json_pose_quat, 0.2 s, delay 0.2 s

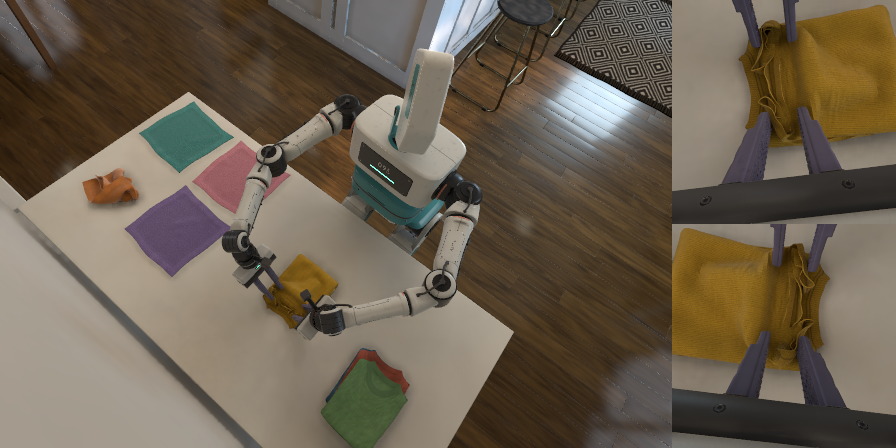R 599 -29 844, -9 45 -89, 100 7 -7, 34. L 592 86 844, -3 -46 -89, -100 -7 7, 34. Base. Camera 860 332 2128, -40 -26 -88, -67 73 9
{"right": {"position": [0.599, -0.029, 0.844], "rotation": [0.195, -0.668, -0.705, -0.137], "gripper": 0.034}, "left": {"position": [0.592, 0.086, 0.844], "rotation": [0.182, 0.717, -0.657, 0.148], "gripper": 0.034}, "base": [0.000, 0.000, 0.000]}

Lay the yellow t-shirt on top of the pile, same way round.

{"right": {"position": [0.615, -0.029, 0.844], "rotation": [0.167, -0.661, -0.712, -0.167]}, "left": {"position": [0.607, 0.087, 0.843], "rotation": [0.153, 0.710, -0.664, 0.176]}}
